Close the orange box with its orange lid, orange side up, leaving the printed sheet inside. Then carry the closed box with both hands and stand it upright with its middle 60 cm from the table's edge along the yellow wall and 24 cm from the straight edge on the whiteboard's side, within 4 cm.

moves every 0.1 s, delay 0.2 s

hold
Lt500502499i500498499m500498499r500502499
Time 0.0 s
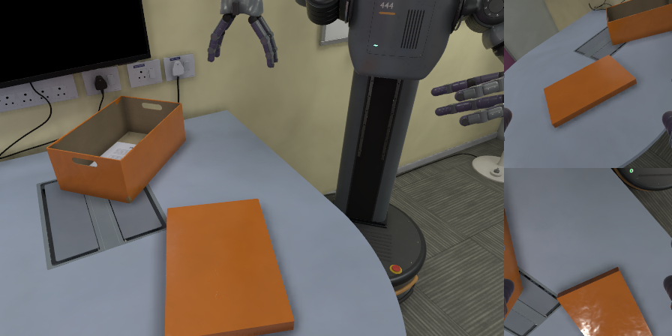C533 R498588526500600500596500471151t522413676i522587676m478587676r478413676e506519632 L602580427406533509521534592152t522588676i522412676m478412676r478588676e718618494

Lt500510494i500490495m500490495r500510495
Lt500520488i500480489m500480489r500520489
Lt500522483i500476485m500476485r500524485
Lt500515487i500481487m500481487r500519487
Lt500508492
hold
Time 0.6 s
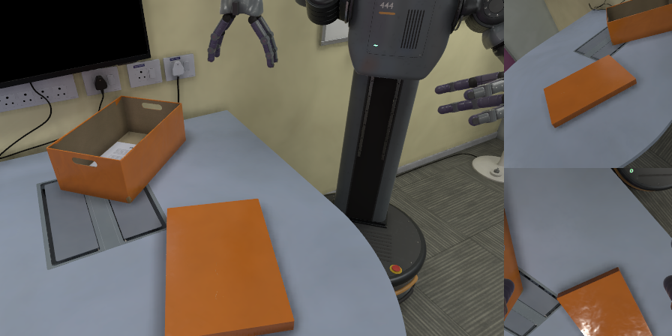C533 R498588526500600500596500471151t522413676i522587676m478587676r478413676e506519632 L602580427406533509521534592152t522610661i522391664m478391664r478609664e718618494

hold
R499500500500501500500t500501500i500499500m500499500r500501500 L499500500
R496502498500504499500t500509500i500491500m500491500r500509500 L495503500
R491505496500508497500t500512500i500488500m500488500r500512500 L489508500501499500500
R484510492500515495500t500511500i500489500m500489500r500511500 L479514499502497499500
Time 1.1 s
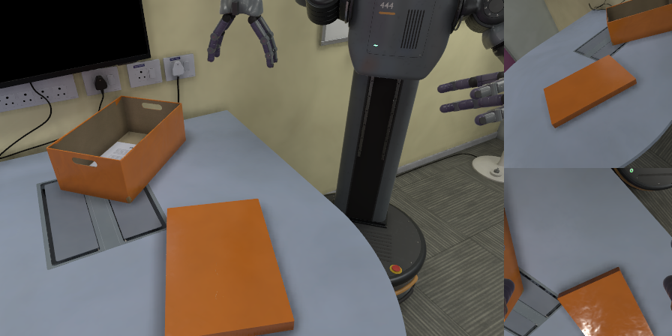C533 R497588526500600500595500470151t522414676i522586676m478586676r478414676e506519632 L601580427406533509521534592152t522615656i522385659m478385659r478615659e718618493

R477513489499521493500t500507499i500490499m500490499r500510499 L470520500503496499500
R471516486498527491500t500505500i500489500m500489500r500511500 L463525500503496499500
R468517485498531490500t500505500i500489500m500489500r500511500 L458529500503495499500
R467518486498533490500t500507500i500488500m500488500r500512500 L456529499504494498500
R468517487497533490500t500508500i500489500m500489500r500511500 L456529499504494498500
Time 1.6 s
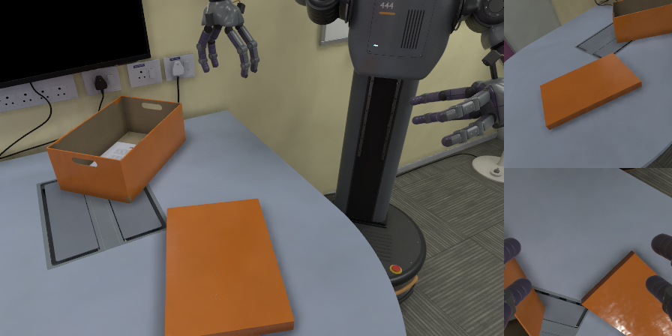C533 R486594520513599496577488437119t522429676i522567676m478567676r478433676e502518626 L586590427406534506516529594152t522615656i522385659m478385659r478615659e713621493

R469516488497533491500t500508500i500489500m500489500r500511500 L457530499503494499500
R470515489497533491500t500508500i500488500m500488500r500512500e493507496 L457531500503494499500
R471515489496533492500t500509500i500488500m500488500r500512500e494508499 L456530500504494499500
R470515489496533492500t500509500i500488500m500488500r500512500 L456529499504494499500
R471515489495533492500t500509500i500488500m500488500r500512500 L456530499503494498500
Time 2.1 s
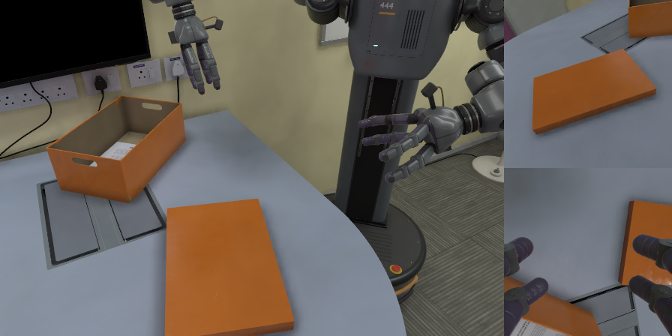C533 R468604512524595478515474405085t522443676i522547676m478547676r478453676e496521621 L560608426407536499507521598152t522615656i522385659m478385659r478615659e698627491

R472515489495533492500t500511500i500488500m500488500r500512500 L456531499503494498500
R472514490494533491500t500512500i500488500m500488500r500512500 L456530499504494499500
R472514490494533491500t500512500i500488500m500488500r500512500 L457530499504494499500
R472514490494533492500t500512500i500494500m500494500r500506500 L456530499503494499500
R473514490494533492500t500512500i500495500m500496500r500504500 L456530499503494498500
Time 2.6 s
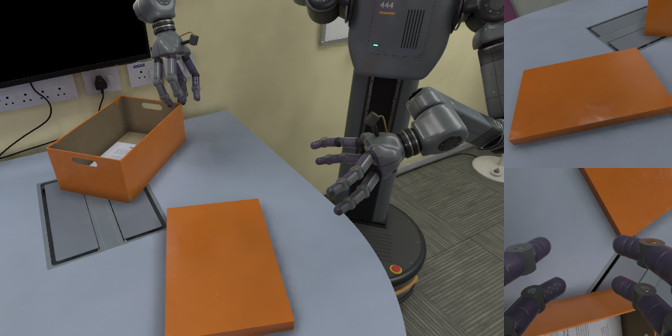C533 R453611506521589458458470414053t522459676i522531676m478531676r478469676e494522620 L538623425408539493499514599152t522615656i522385659m478385659r478615659e684631490

R473514489493533491500t500501499i500497499m500497499r500503499e500493493 L456530499504494498500
R473514489492532490500t500507498i500486496m500486496r500514496e500486486 L456530499504494499500
R472515489492532490500t500504500i500499500m500499500r500501500e499486483 L457531499503494499500
R472515488492533490500t500503501i500503501e497490483 L457531499503494498500
R472516488492532489500t500502501e494497485 L456530499504493498500
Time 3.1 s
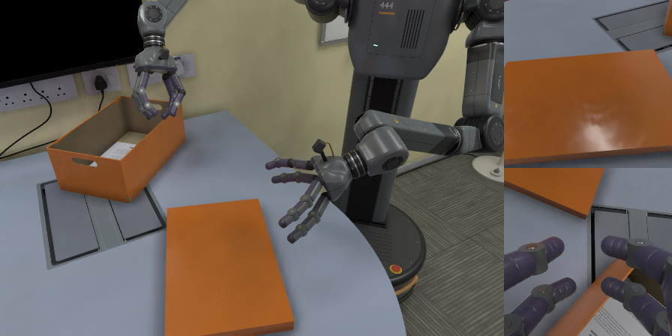C533 R436620499504579439410477464026t522473675i522518674m478519674r478482674e493519614 L512641425410542487489507599152t522615656i522385659m478385659r478615659e659633493

R472516488492531489500e492502486 L457529499504494499500
R475514489493528490500e492505489 L461527500503495499500
R480512490494524492500e492507492 L468523499502495499500
R486508492495517494500e494507495 L478516499502496499500
R492504495496511496500e496505497 L486510499501497499500
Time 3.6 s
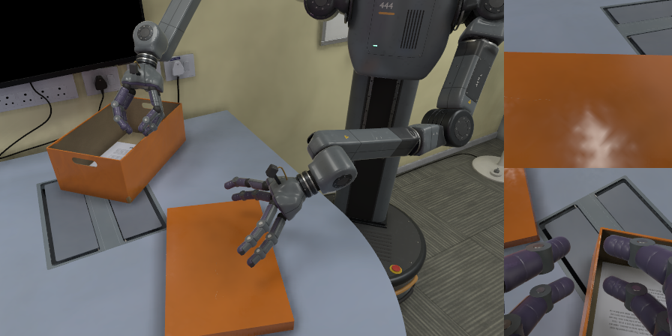C533 R420628493484572433402496519030t522475676i522524676m478524676r478476676e488520606 L490656424413546482480501598152t522615656i522385659m478385659r478615659e638628496

R497502497498506499500e498502499 L494505499
hold
L501501500
hold
hold
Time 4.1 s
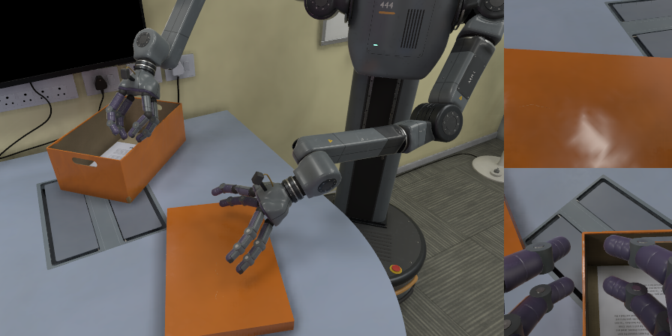C533 R418630492480571432404500529030t522475676i522524676m478524676r478476676e487521605 L486658424414546480478500597152t522615656i522385659m478385659r478615659e633625497

hold
R502505501t500505500i500495500m500495500r500505500 L501504500
R504511502 L502509501
R505520502t500505500i500495500m500495500r500505500e495513503 L503516501
R504527502t500505500i500495500m500495500r500505500e493517502 L503519501
R502531501t500505500i500495500m500495500r500505500e491521501 L502517501
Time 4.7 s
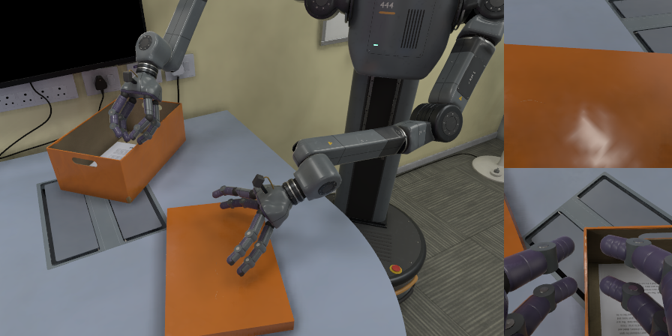C533 R419633492480571432404500529022t522480676i522520676m478520676r478480676e486522606 L487661424414546480478500597152t522615656i522385659m478385659r478615659e633626498

R500529500500501500500t500505500i500495500m500495500r500505500e491524503 L501512501
R500523500t500505500i500495500m500495500r500505500 L501509501500501500500
R500516500t500505500i500495500m500495500r500505500 L501510500
R500507500t500505500i500495500m500495500r500505500 L501510500
Rt500505500i500495500m500495500r500505500
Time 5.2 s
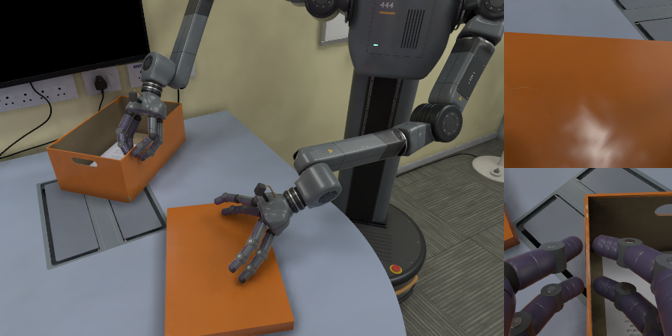C533 R420648493480571432404500529005t522488676i522513676m478512676r478488676e482535607 L487666425413546480478500598152t522615656i522385659m478384659r478615659e633626498

Rt500505500i500495500m500494500r500505500
R499501499t500506497i500491496m500491496r500509496 Lr500502499
R500501498t500517490i500475486m500475485r500524486
R502501496t500527483i500462475m500461474r500537475 L504510498
R504500492t500528482i500460473m500459472r500540473 L508509496m500499499
R508500486500501500500m500460473r500539474 L515509492500502499500m500498499
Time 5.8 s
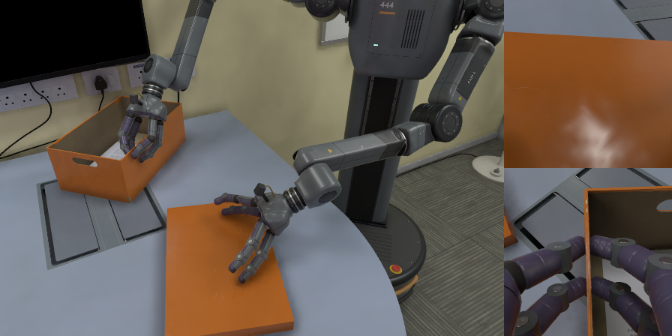C533 R420648493479571432404500529000t522492675i522508675m478509676r478493675e482535607 L487666424413546480478500597152t522615656i522385659m478385659r478616659e633626498

R512499480500502500500t500527483 L522509487500503499500
R516499473500502500500r500538474 L529509481500503500500m500497498
R518499469500503500500 L534508478500503500500m500496498r500499501
R521500466500503500500 L537508476501504499500m500496497r500498501
R522499464500503500500 L539508475501504499500
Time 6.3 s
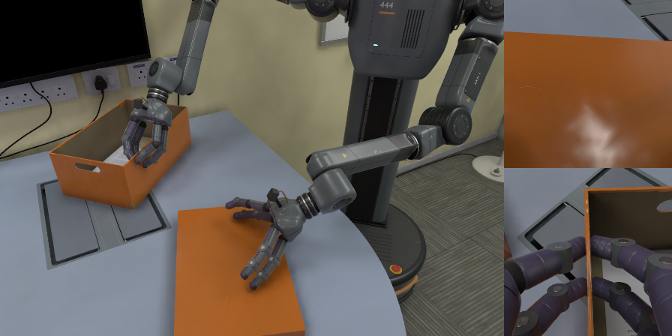C533 R426648483477571433405500532000t522493675i522508675m478508675r478493675e480539607 L496667419413546482480501598152t522615656i522385659m478386660r478618657e639627495

R522500464500503500500 L540508474500504500500r500497501
R522500463500503500500 L540508473500504500500m500497498r500498501
R522499463500504500500 L539508474500504499500
R522500463500504500500 L539508474500504499500
R522500463500503500500 L539508475500505499500
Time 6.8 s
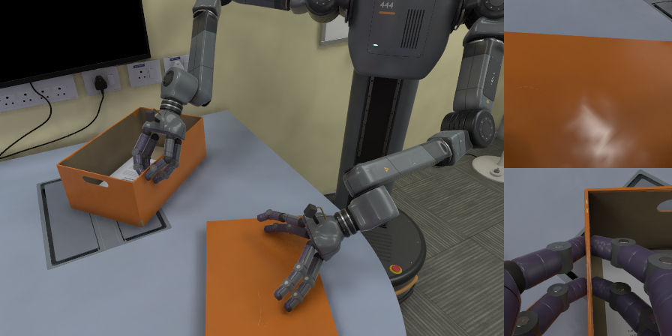C533 R437648464474571434407500537000t522493675i522508675m478508675r478493675e476552602 L515667406412546487486500599152t522615656i522385659m478382658r478616659e651627488

R522500464500503500500 L539507475499505500500m500500499e517492487
R523500464500503500500 L539507476499505500500m500501500
R523500463500504500500 L539507476499505499500
R521501465500504500500 L536507477499505499500
R519501468500503500500 L534507478
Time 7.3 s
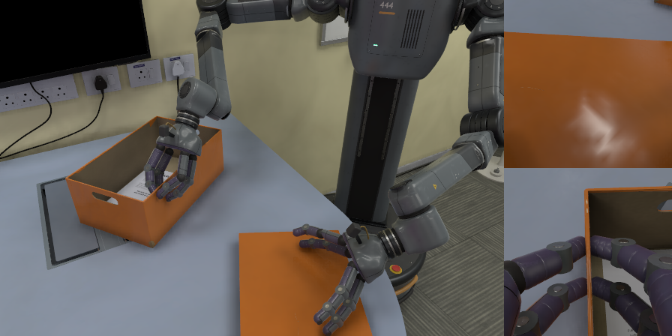C533 R449648444470571436410500543000t522493675i522508675m478508675r478493675e474570592 L534667393411546493491499600152t522615656i522385659m478383658r478616659e661624482

R517500473500502500500 L529506482499504500500m500499499
R514500479500502500500 L525506485m500499499
R510501485 L519507489
R506501490 L513507493500502499500
R503500495 L509507496
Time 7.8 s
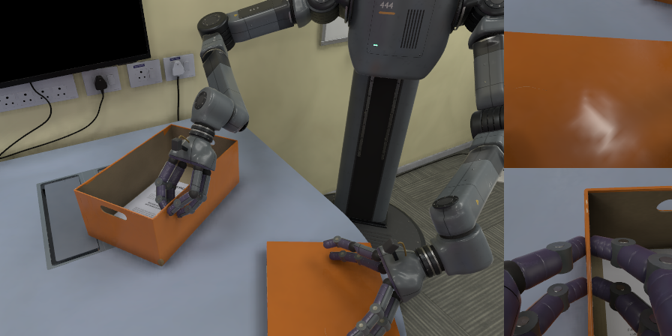C533 R458648430467571438412500547000t522493675i522508675m478508675r478493675e476585578 L548667384411546497496500600152t522615656i522385659m478384659r478617658e663619477

hold
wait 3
Lm500498499
R500501498
hold
Lm500499499
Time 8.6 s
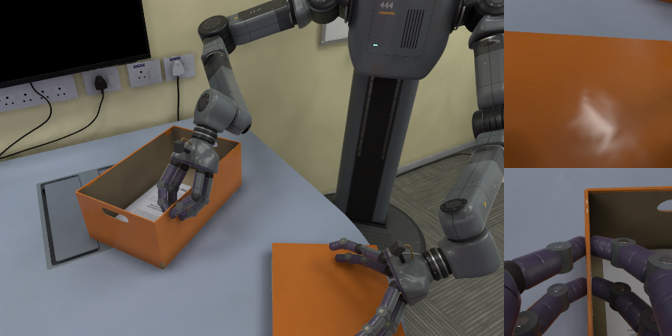C533 R459648428467571438412500547000t522493675i522508675m478508675r478493675e476587576 L550667383411546498498500600152t522615656i522385659m478384658r478616658e664618476

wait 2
Rt500514493i500478489m500478489r500521490 L504506498t500491508i500510505m500510505r500490505
Rt500501500i500499500m500499500r500501500 L504504498t500487511i500513508m500514508r500486508
Rt500499500i500501500m500501500r500499500 L503500499t500488509i500513508m500513508
Rt500498500i500502500m500502500r500498500 L502496501500500500500t500489508i500510507m500513508r500487508
R500499499t500497499i500503499m500503499r500497499 L501492501t500491507i500513509m500511507r500489507
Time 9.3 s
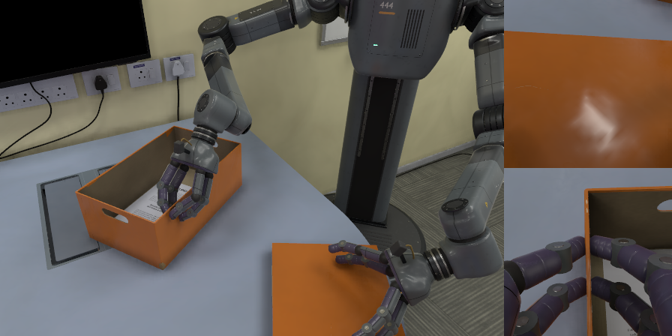C533 R459648428467571438412500547000t522492675i522509676m478509676r478492676e476588576 L551666382411546498498500600152t522607663i522393663m478388661r478612661e664618476

R500497500t500492500i500508500m500508500r500492500 L500487501500499500500t500493505i500513507m500510506r500488508
R501490500t500483500i500517500m500516500r500483500 L501485500501497500500t500491505i500514506m500512508r500488508
R501483500t500477500i500522500m500522500r500477500 L504487501501495501500t500491504i500513503m500511507r500488507
R501476500t500474500i500525500m500525500r500473500 L506489503501493501500t500492503i500510502m500512505r500487504e520508507
R503472499500499500500t500476500i500525500m500526500r500473500 L508490503502491500500t500494501i500512500m500514502r500487501e523510509
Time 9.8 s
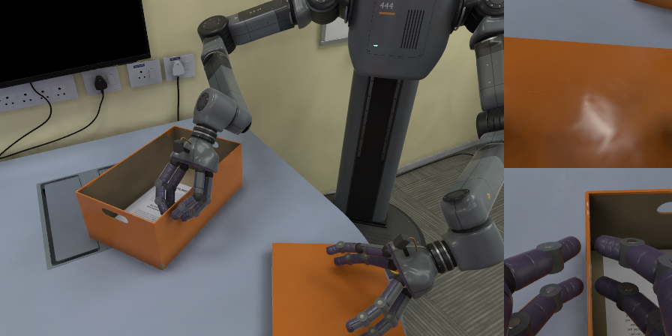C533 R459645428467571438412500547026t522477675i522522676m478522676r478479675e476586576 L552661382412547495494499600152t522590674i522413675m478406673r478592673e669620477

R509471495500497500500i500518500 L510491504503489500500t500495500i500511500m500512500r500488500e522511511
R517475490501494500500r500490500 L511492505503488501500t500495500i500511500m500511500r500489500
R528482483501490500500 L512492505503488501500t500492500i500511500m500511500r500488500
R537489479500487500500 L514492505503489500500t500491500i500511500m500512500r500488500
R542496475500484499500 L515492505503489499500t500491500i500504500m500511500r500489500
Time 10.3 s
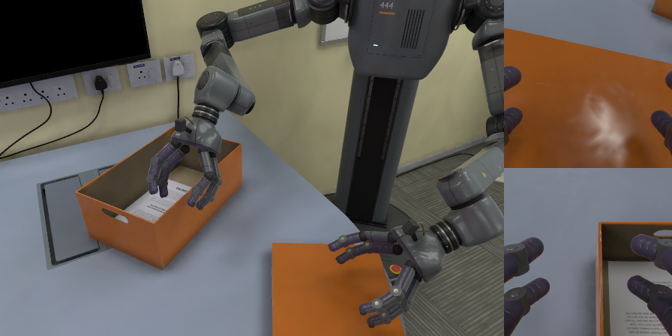C533 R465631424471571436409500541082t522450675i522551676m478551676r478449676e475584574 L557655384414547481475495597129t522580676i522431676m478426676r478572676e681626483

R544503473500482498500 L516493506504488499500t500491500i500503500m500504500r500495500
R545511472500480497500 L516494507504488500500t500491500i500502500m500505500r500497500
R544517473500480496500 L517495508503488500500t500491500
R541522473499480494500 L516498508503488499500t500495500i500512500m500513500r500486500
R539527473498480492500 L515500509503489499500t500500499i500501500m500501500r500499500
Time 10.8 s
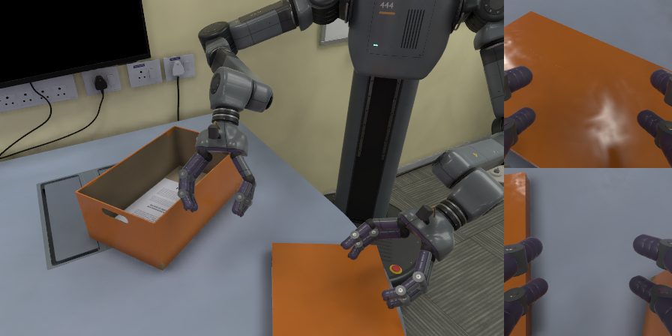C533 R487632412492572431401502513083t522449675i522551676m478551676r478449676e478590564 L565652386420550467457489589107t522565676i522439676m478437676r478561676e688630490

R536531474497480491500e512512474 L514503509503489500500t500496500i500506500m500506500r500494500
R534532474497481491500e514512472 L512506509504488501500t500499500i500495500m500495500r500506500
R529530477497483491500 L509507508503490501500t500499500
R524525481497485492500 L507506506502492501500
R516517487497489494500 L505505504501494501500
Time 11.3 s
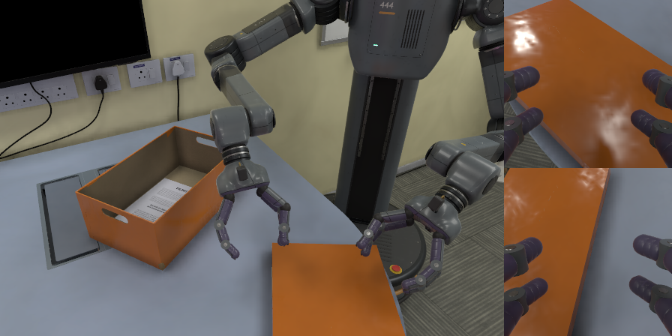C533 R509647397528568432404515476083t522449675i522551676m478551676r478449676e485597550 L573652391429553454438484577095t522559676i522445676m478445676r478555676e691636501

R511511492498493496500 L502503504501496501500
R505506497
L500500500500499500500
hold
hold
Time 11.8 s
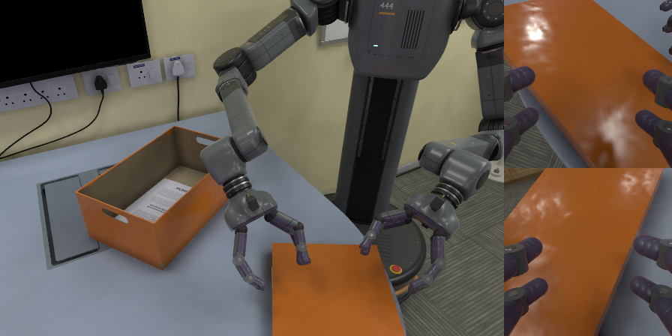C533 R518655390546562436412523458083t522449675i522551676m478551676r478449676e491603540 L576655393433553449431481570099t522559676i522441676m478441676r478559676e690640507

hold
hold
hold
R500499501
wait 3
R500504500 L500504500e502499499
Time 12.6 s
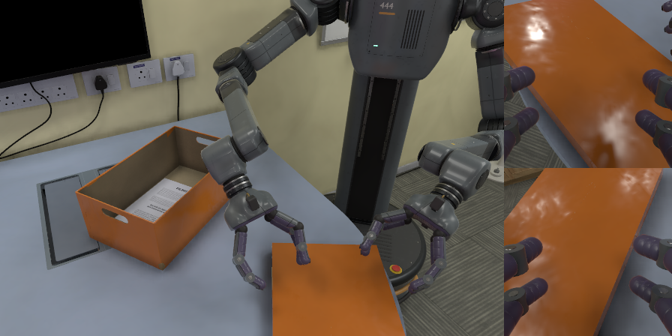C533 R518655390546562436412523459083t522449675i522551676m478551676r478449676e491602541 L576655393433553448431481570099t522559676i522441676m478441676r478559676e689640507

R501508500 L499508501e502499500
R502515500 L499515500
R502519500 L498520500
R503520500 L496521501
R505518500 L494518501
R508513500 L492512501
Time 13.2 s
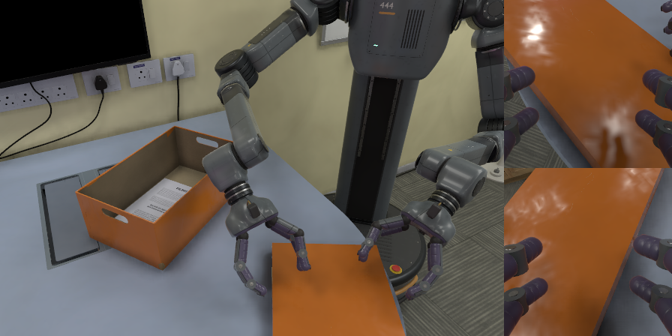C533 R519661390546562436412523458083t522449675i522551676m478551676r478449676e493604540 L575661392433553448431481570099t522559676i522441676m478441676r478559676e689640508

R510507500 L490506501
R511502499 L489503500
R511501500 L489501500
R508500500 L492500500
R506500500 L494500501
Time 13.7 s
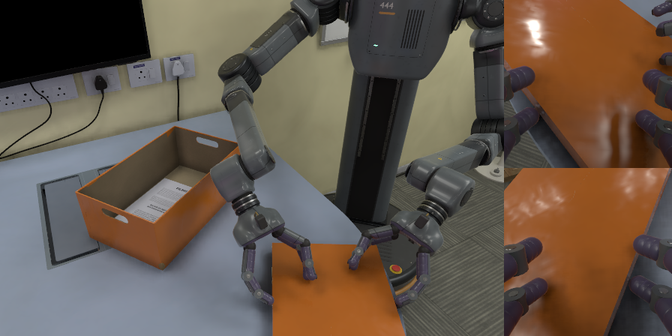C533 R523667390546562436412523459083t522449675i522551676m478551676r478449676e495607539 L570667393433553448431481570099t522559676i522441676m478441676r478559676e685641508

Rm500496500 Lm500503500
Rm500494500 Lm500505501
R503501500m500493500 Lm500506501
Rm500492500 Lm500507501
R503500500m500491500 Lm500508501
R502498501t500499501m500490501 L497497501m500509501
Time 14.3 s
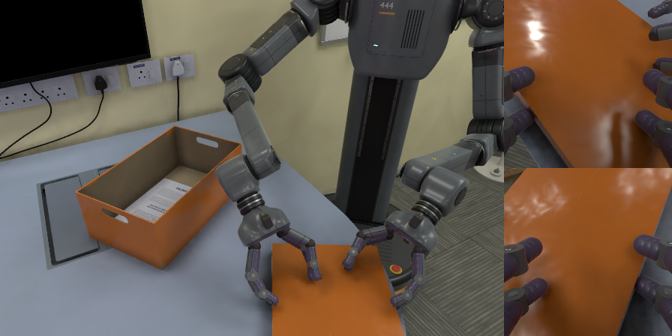C533 R525667390545562436411522459083t522449675i522551676m478556675r478449676e495607539 L568667393434553448430481569099t522559676i522441676m478436676r478559676e683642508

R501494502m500489501 L496493502
R499488505m500488500 L494487505m500510501
R496482509499500499500m500488500e489491510 L490481508500502500500m500511501
R491476515499501499500m500488500 L485475513500503500500
R486471520500502499500m500487500 L480470517500504501500m500512501e496498494
R481469525500503499500 L475469521500504501500m500512500e494499494
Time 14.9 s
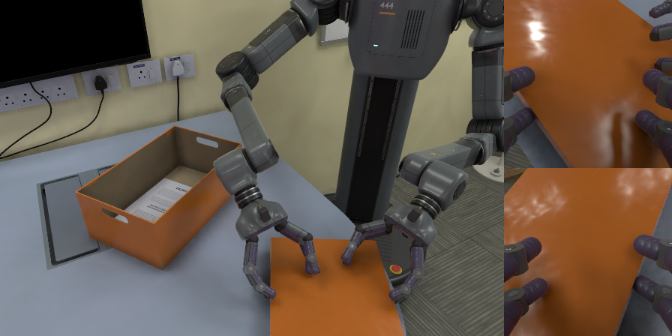C533 R523662392545562435411522459084t522448676i522551676m478555676r478449676e492605542 L567662394434554448431481570099t522559676i522441676m478437676r478559676e682641508

R478468529500503499500m500487500 L471467524500505501500m500513500
R476467531500502499500 L469466527500505501500
R475467532500502499500m500487499 L468465528500505501500
R476468533500503499500m500486499 L468466527500505501500m500512501
R476467532500503499500 L467467527500506501500
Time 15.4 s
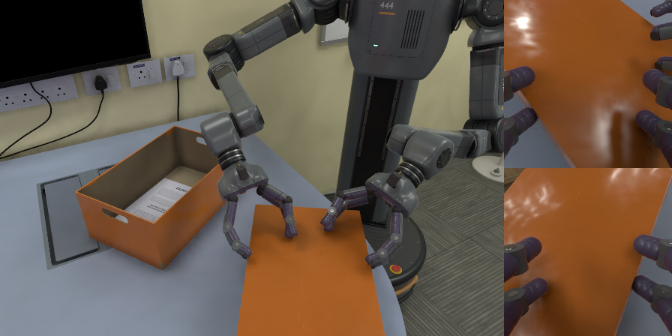C533 R510646406540562432409521465084t522448676i522551676m478554676r478449676e481596559 L555646405431554452435481574099t522559676i522441676m478439675r478560676e677641506

R476468532501503498500 L468466527500506501500m500512501e482495491
R475468532500503498500 L468468528500506501500e481495491
R475472533500503499500m500486499 L466471528500506501500m500513501e479495493
R474477534500503499500 L465477530500506501500e477495495
R472484535500503499500 L464482531500506501500m500513501e478496498
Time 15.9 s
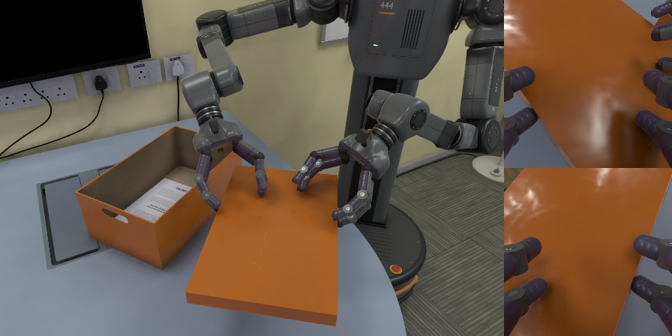C533 R493627425534562429406521474084t522448676i522551676m478552676r478448676e474576582 L537627421427554458441482579099t522560676i522441676m478439676r478560676e665639502

R471490536500503498500 L463489533501506501500e478497500
R470495538500503498500 L461494534501506502500m500514501e478497502
R469499539500504499500m500486500 L460499534500507502500
R469501540501504499500 L460500534500507501500
R469501539501504499500 L460500535500507501500
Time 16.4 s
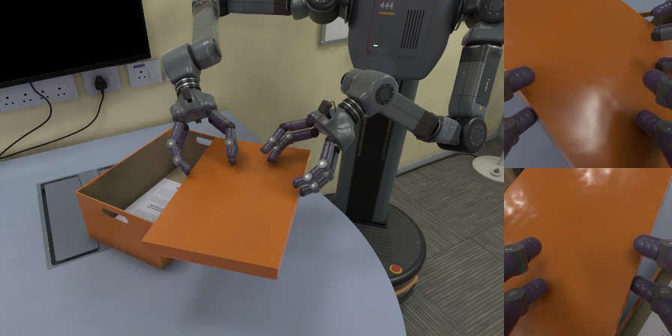C533 R475621445528562426404521481084t522448676i522551676m478552676r478448676e475554600 L519621437424554465448481583099t522560676i522441676m478439676r478560676e653637503

R468501539500504498500 L459501535500507502500
R468503539500504498500 L459502535500507502500m500514501e478494504
R469503539500504499500 L459502535501507501500e479492501
R469503538500504499500m500485499 L459502535501506501500e483488491
R470503537500504499500 L460502535500506502500m500515500e484486488
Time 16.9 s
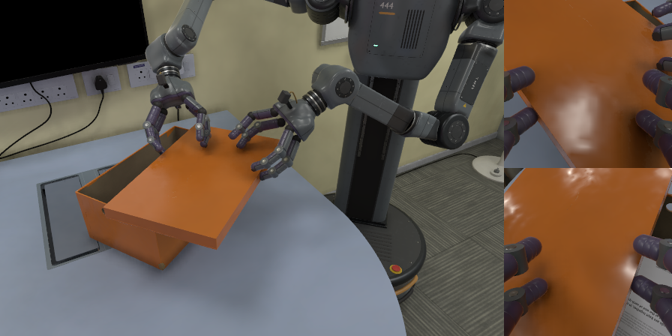C533 R456622467520562424403521491084t522448676i522551676m478553676r478448676e482541611 L498622454421554472457482588099t522560676i522441676m478440676r478560676e640634505

R471504536500503498500m500484499e508504518 L462503533500507502500e485484486
R475504531500503498500e506510517 L466503530501507502500e485486490
R481503524500502499500 L472502525501506501500e487487491
R488502517500501499500m500484499 L480501519e491489491
R495501509 L486500513500503502500e495491492
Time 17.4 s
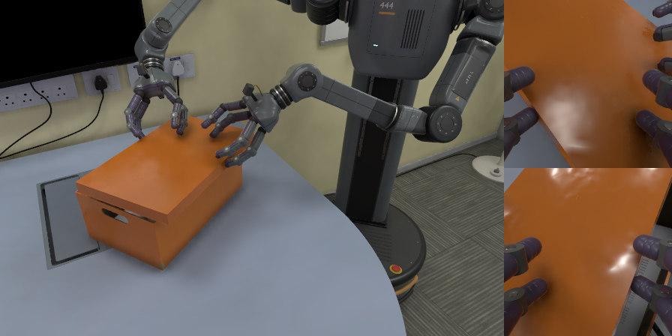C533 R440624485514562423402521499084t522448676i522551676m478552676r478448676e486541619 L481624469419554479464482591099t522560676i522441676m478441676r478560676e634628500

R500501503500500499500e500504502 L492499508
Re500505502
Rm500484499
hold
hold
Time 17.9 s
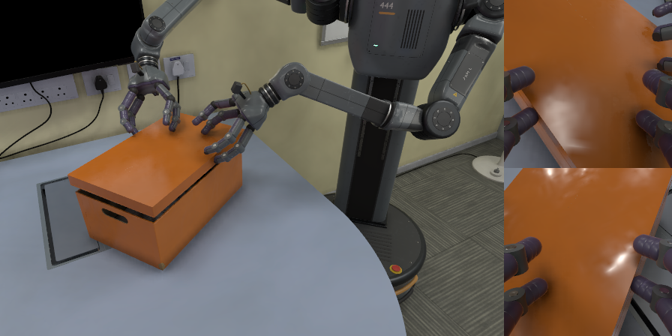C533 R434625491512562423402521501084t522448676i522551676m478552676r478448676e487542622 L475625474418554480466482592099t522560676i522441676m478441676r478560676e631624497

L497499503501502501500
R504502497m500483499 L497500502
R503504496500499498500 L496502502501502501500m500514501
R503507496 L495504501
R503508496500499498500 L496506502501502501500
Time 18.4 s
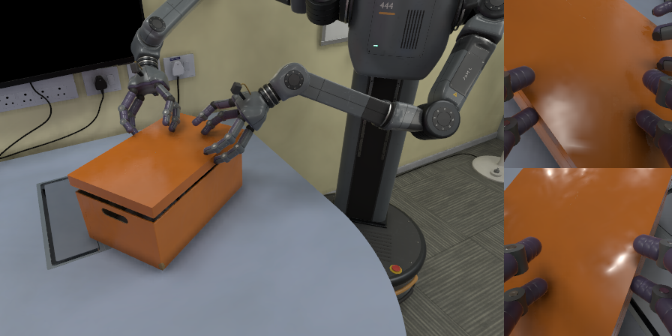C533 R434625491512562423402521502084t522448676i522551676m478552676r478448676e487542622 L475626474418554481466482592099t522560676i522441676m478441676r478560676e631624497

R504509496 L497508503
R505510497 L497509503501501501500
R506511497 L497509503
R505512497 L497510503
R505513497 L498511503
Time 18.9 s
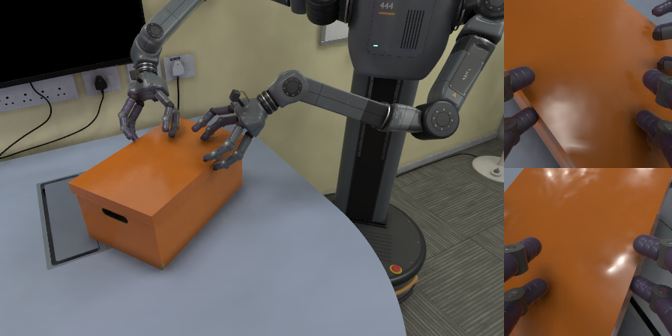C533 R434630491513563423402522502084t522448676i522551676m478552676r478448676e485544620 L475630473419555482466481592099t522560676i522441676m478440676r478560676e631625498

R505511497 L498510503
R505508497 L497507503
R505504497m500484499 L497503504
hold
Lm500515500
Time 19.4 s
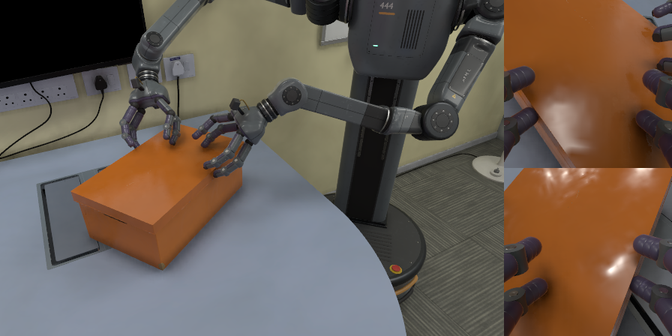C533 R434636491513563423402522502084t522448676i522551676m478551676r478448676e484546618 L475635473418555482466481592099t522560676i522441676m478440676r478560676e632627499

hold
Rt500499499i500501500m500486499r500499500 Lt500501500i500498500m500514501r500501500
R504501498t500491499i500509500m500495500r500490500 L499500502t500510500i500490500m500504502r500510500e502498496
R501500499t500483500i500518500m500506502r500479500 L501500501t500511500i500489500m500501502r500514499
R497498501t500484500i500517500m500511502r500479500 L506498499m500499502
R491496505m500513501r500490500 L511496495m500498501r500503500
R486495506501500497500m500512499r500499500 L512496490504500500500m500495500
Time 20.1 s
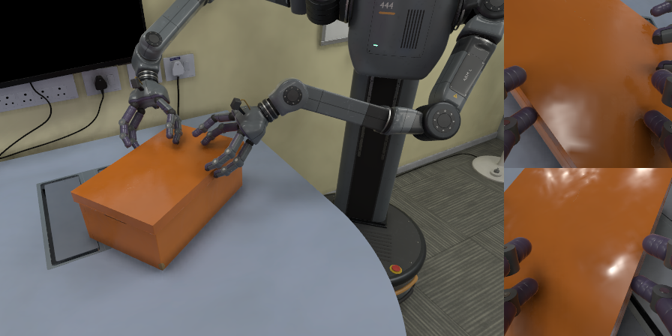C533 R433635491513563423403522501110t522435676i522564676m478555677r478434676e484546618 L475635474418554482467481592118t522569676i522432676m478438677r478570676e632626499

R487497503503499492500t500499500m500509498 L509498488509499500500m500493499
R490504496505498487500 L501504486516496499500m500493498r500499500
R492513490508497481500 L493513484523494498500
R495519488509496478500 L487519484527494497500e482485495
R497520487509497478500 L486519484527494497500e483480487
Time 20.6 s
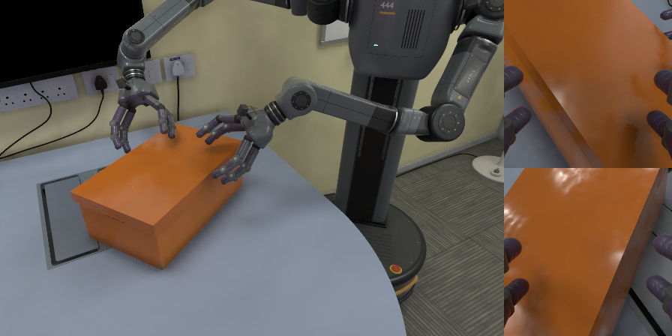C533 R428635492525564427407537501122t522429676i522570676m478570676r478429676e481549613 L479635468419557489463465586121t522571676i522430676m478431677r478571676e634627497

R502515488508498483500 L487514489522495498500e485481489
R507509489505498490500 L488509497514496499500e489483491
R511504492502499496500 L488503504506498500500e492484490
R513501494 L488501506e493485491
R512501495 L490501505500500500500e494489494
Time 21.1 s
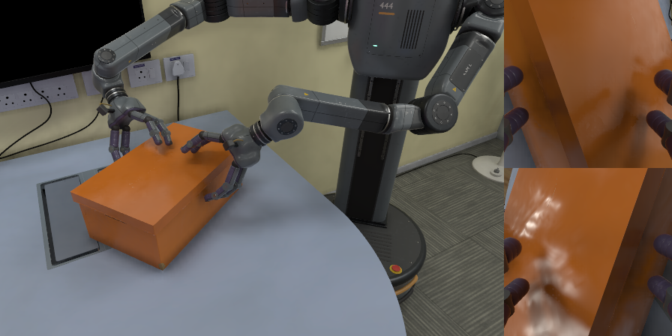C533 R430644485548561437423564503122t522429676i522570676m478570676r478429676e474564593 L470644464421561505455437563121t522571676i522430676m478430676r478571676e625616492

R509501495500500500500 L493500504
R508501495 L494501504
Ri500495501m500496501
Rm500494502 Li500504501m500504501
R504502497i500493502m500493502 Li500505501m500505501
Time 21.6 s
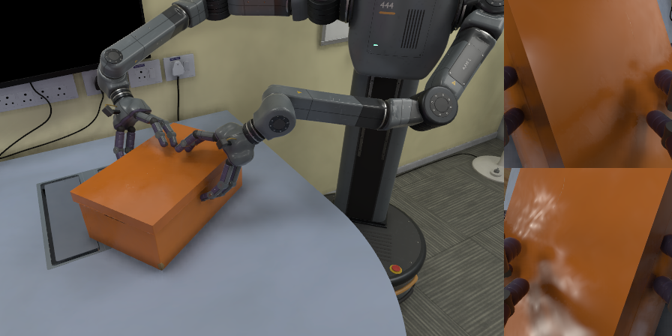C533 R433644484546563437422562504127t522429676i522575675m478575675r478429676e474563595 L468644465422562504453438563126t522571676i522426675m478426675r478571676e623613491

Ri500492502m500492502 Li500506501m500506502
R504500497i500491502m500491502 L497500503i500507501m500507502
R505498497i500490502m500491502 L497497503m500507502
R506493497m500490502 L498492503i500507502m500508502
R507487497i500489502 L499486503i500508502
R511480498i500489502m500489502 L503478505i500509502m500510502
R517474499i500489502m500489502 L509473507i500510502m500511502
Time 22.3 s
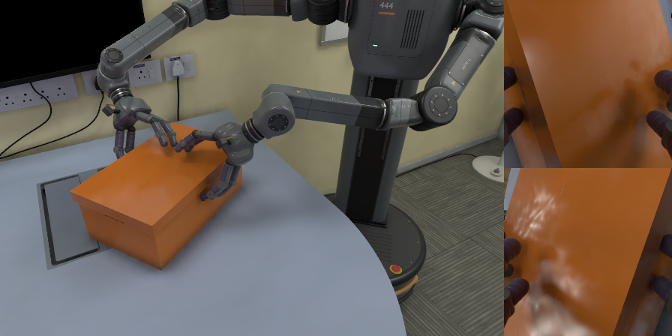C533 R433643484546563437422562505126t522429676i522574675m478574675r478429676e474562596 L468643465422563504453438562126t522571676i522426675m478425675r478571676e623613491

R524473500i500488502m500488502 L517472509501501502500i500511502m500512502
R533476502i500488502 L525474509i500512502m500513502e523510491
R541481504499497498500i500488502m500488502 L533480511i500512502m500513502e531514491
R548487505i500488502m500488502 L539486513500501502500i500513502m500514502e536518494
R552494505m500488502 L543493514e540521498
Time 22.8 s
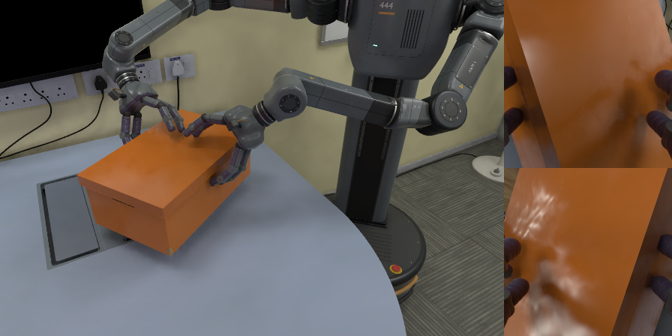C533 R440631486546563437422562505124t522429676i522572676m478573675r478429676e477555605 L476632466422563503452438562125t522571676i522426675m478426675r478571676e630615487

R554500506498497498500i500488502m500488502 L545498514501501502500m500514502e542521501
R552506505m500487502 L542505513i500513502e541520504
R547512505i500487502 L537511513501501502500m500514502e538517507
R540518503 L530516511
R533522502499497497500m500487502 L522520510m500514502
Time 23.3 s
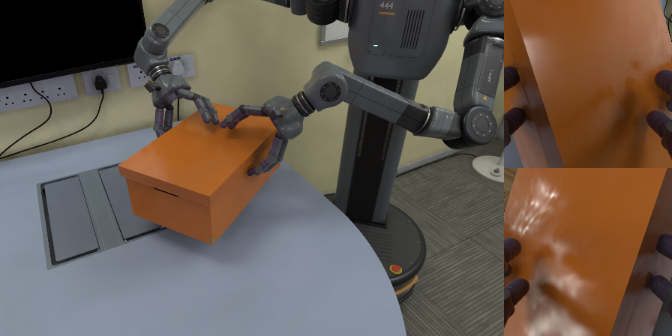C533 R466630490547563438421562503123t522429676i522571676m478572676r478429676e484545618 L502630471422563502451438561124t522571676i522428676m478428676r478571676e656627487

R525523501 L514522508m500514502
R518521499 L507520507i500513502
R513517498m500487502 L501515506m500515502
R510512498 L498510506
R508507497 L497505505
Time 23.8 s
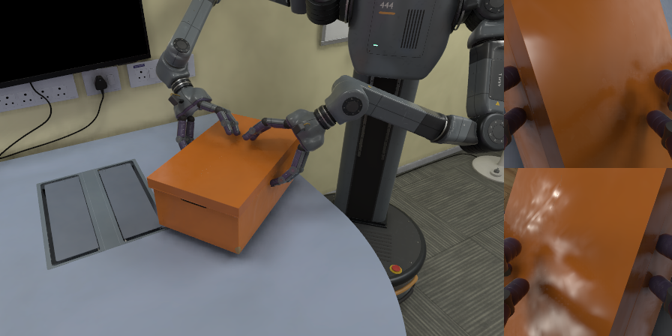C533 R476640492547563438422562503123t522429676i522571676m478571676r478429676e484545618 L513641473422563501451438561123t522571676i522429676m478428676r478571676e666631490

R508504497 L497502505
R508502497 L496500505
Ri500487502m500486502
hold
hold
